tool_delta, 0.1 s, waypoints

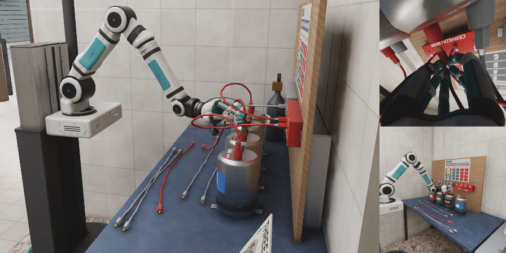R 180 352 1241, 82 4 -57, 18 -97 18, 10, tips 0 -10 150, 25 -5 146, 15 15 147, 1 8 150, 0 0 147. Base. Camera 635, 0 29 96, 100 0 0

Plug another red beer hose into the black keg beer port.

R500500499501500500522t500531478i469507481m477474476r520462468l534511470 B500500500
